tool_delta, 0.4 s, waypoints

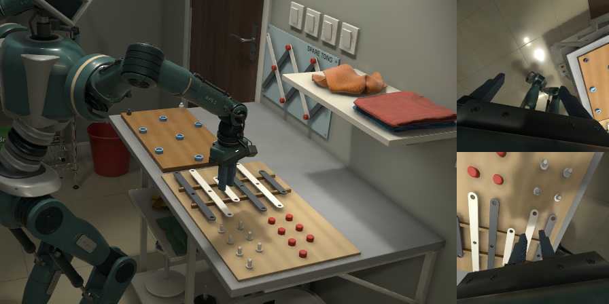R 46 758 1438, -1 100 0, -60 0 -80, 25. L -562 609 2118, 0 100 0, 96 0 -26, 110. Base. Camera 862, 3 42 91, 100 -7 0

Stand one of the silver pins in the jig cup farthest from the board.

R546565541501499556500 L500501500500500500500 B500500500
